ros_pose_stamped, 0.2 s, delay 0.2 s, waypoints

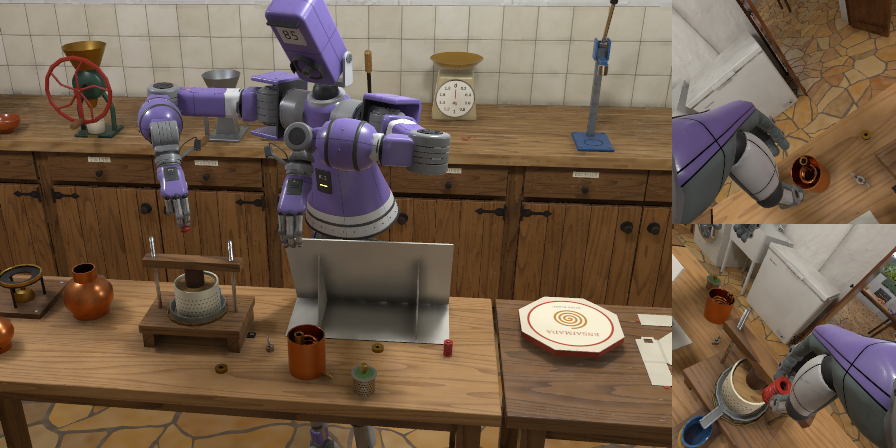R 442 -149 1114, 0 2 -100, 64 77 1, 14, tips 16 32 124, 24 62 125, 7 60 125, -10 43 56. L 412 183 1152, -10 -6 -99, -89 -44 12, 49, tips 15 -15 124, 21 -78 125, 4 -78 125, -12 -79 122. Base. Camera 1653 1230 1959, -72 -54 -43, -59 81 -2
right_pose: {position: {x: 0.4416, y: -0.1493, z: 1.1136}, orientation: {x: -0.338, y: -0.941, z: -0.009, w: 0.003}}
right_gripper: {position: 0.0142}
right_thumb: {thumb_x: 0.0158, thumb_y: 0.0319, thumb_z: 0.1243}
right_index: {index_x: 0.0235, index_y: 0.0624, index_z: 0.1250}
right_middle: {middle_x: 0.0066, middle_y: 0.0598, middle_z: 0.1251}
right_ring: {ring_x: -0.0103, ring_y: 0.0429, ring_z: 0.0557}
left_pose: {position: {x: 0.4122, y: 0.1827, z: 1.1517}, orientation: {x: 0.848, y: -0.526, z: -0.029, w: 0.053}}
left_gripper: {position: 0.0486}
left_thumb: {thumb_x: 0.0150, thumb_y: -0.0148, thumb_z: 0.1244}
left_index: {index_x: 0.0213, index_y: -0.0784, index_z: 0.1254}
left_middle: {middle_x: 0.0038, middle_y: -0.0782, middle_z: 0.1250}
left_ring: {ring_x: -0.0120, ring_y: -0.0789, ring_z: 0.1218}
base: {forward: 0.0000, left: 0.0000, turn_left: 0.000}

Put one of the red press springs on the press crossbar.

right_pose: {position: {x: 0.5202, y: -0.1726, z: 1.1486}, orientation: {x: -0.393, y: -0.919, z: -0.012, w: 0.001}}
right_gripper: {position: 0.0001}
right_thumb: {thumb_x: 0.0175, thumb_y: 0.0520, thumb_z: 0.1172}
right_index: {index_x: 0.0218, index_y: 0.0525, index_z: 0.1215}
right_middle: {middle_x: 0.0056, middle_y: 0.0504, middle_z: 0.1212}
right_ring: {ring_x: -0.0103, ring_y: 0.0427, ring_z: 0.0560}
left_pose: {position: {x: 0.4115, y: 0.1823, z: 1.1521}, orientation: {x: 0.848, y: -0.526, z: -0.029, w: 0.053}}
left_gripper: {position: 0.0491}
left_thumb: {thumb_x: 0.0149, thumb_y: -0.0141, thumb_z: 0.1244}
left_index: {index_x: 0.0213, index_y: -0.0793, index_z: 0.1254}
left_middle: {middle_x: 0.0038, middle_y: -0.0789, middle_z: 0.1249}
left_ring: {ring_x: -0.0120, ring_y: -0.0791, ring_z: 0.1218}
base: {forward: -0.0001, left: 0.0001, turn_left: 0.000}
